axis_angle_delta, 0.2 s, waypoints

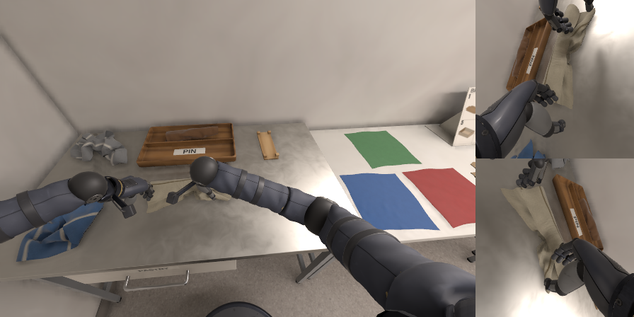R 511 59 925, -1 -26 -96, 85 51 -15, 43, tips 15 18 124, 21 76 125, 4 76 126, -13 77 122, -27 79 109. L 489 291 925, 1 26 -97, -82 56 14, 44, tips 15 -18 124, 21 -76 125, 4 -76 125, -13 -77 122, -28 -78 109. Base. Head -6 46. Camera 130 -7 1481, 69 -7 -72, -10 -100 0

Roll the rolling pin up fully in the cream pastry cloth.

right position: 0.4 0.9 -2.5; rotation: -0.65 -0.06 0.76 3.9; gripper: 4.4; thumb: 0.0 0.0 0.0; index: 0.0 0.0 0.0; middle: 0.0 0.0 0.0; ring: 0.0 0.0 0.0; little: 0.0 0.1 0.0
left position: 0.2 0.0 -2.5; rotation: 0.86 0.09 -0.51 2.9; thumb: 0.0 0.1 0.0; index: 0.0 0.0 0.0; middle: 0.0 0.0 0.0; ring: 0.0 0.0 0.0; little: 0.0 0.0 0.0
base: 0.0 0.0 0.0
head: 0.0 0.1
